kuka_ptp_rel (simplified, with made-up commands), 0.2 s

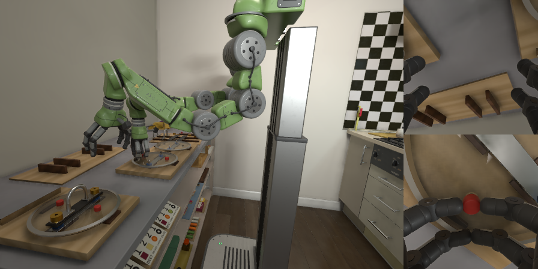R joints -37 23 50 21 38 -115 -60, 518 127 41, 0 0 -100, -71 70 0, 14, tips 19 -14 130, 18 16 130, -18 7 132, -18 -7 132. L joints 26 -9 61 75 75 -146 -72, 518 337 150, 32 -13 -94, 39 92 0, 96, tips 18 56 146, 18 -56 146, -18 -55 147, -18 56 147. Torso joints 711. Base. Camera 71 898 344, 20 -96 -22, -98 -21 3

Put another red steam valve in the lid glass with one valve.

R: PTP_REL {A1 -0.03, A2 -0.06, A3 0.06, A4 0.03, A5 -0.01, A6 -0.01, A7 0.03}
R: GRIP(17.9)
R: SET_thumb({thumb_x -0.3, thumb_y -2.6, thumb_z 0.1})
R: SET_index({index_x 0.0, index_y 0.9, index_z 0.2})
R: SET_middle({middle_x 0.0, middle_y 2.5, middle_z -0.4})
R: SET_ring({ring_x 0.0, ring_y -2.4, ring_z -0.3})
L: PTP_REL {A1 0.04, A2 -0.06, A3 0.02, A4 0.05, A5 0.03, A6 -0.01, A7 -0.02}
L: GRIP(95.8)
